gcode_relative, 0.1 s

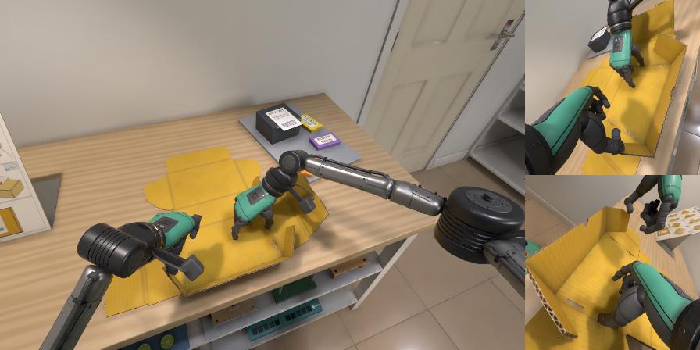R 542 -55 17, 0 0 -100, -2 100 0, 49, tips 15 3 124, 15 90 126, 7 44 74, -9 40 66, -21 39 59. L 495 105 93, 4 -1 -100, -79 61 -4, 28, tips 17 -17 106, 16 -77 107, 6 -44 75, -10 -40 66, -22 -40 59. Base. Camera 183 72 614, 64 -27 -72, -35 -94 3

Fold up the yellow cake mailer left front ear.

T1 G91 G1 X0.0 Y0.0 Z0.0 A0.0 B0.0 C0.0 S50.7
T2 G91 G1 X-8.0 Y7.6 Z0.6 A-1.0 B-2.6 C4.0 S28.3
T2 M100 (thumb) -1.0 0.5 0.4
